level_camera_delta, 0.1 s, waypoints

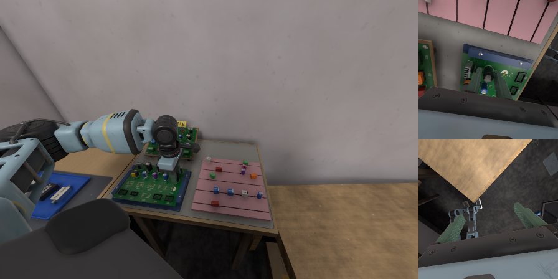R 424 252 -95, 0 100 0, 85 0 -53, 110. L -129 431 353, 0 100 0, -14 0 -99, 28. Base. Head 32 36. Camera 471, 0 59 81, 100 0 0

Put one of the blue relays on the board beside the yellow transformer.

R500501500 L500485500500500500499 B499500500 E499500
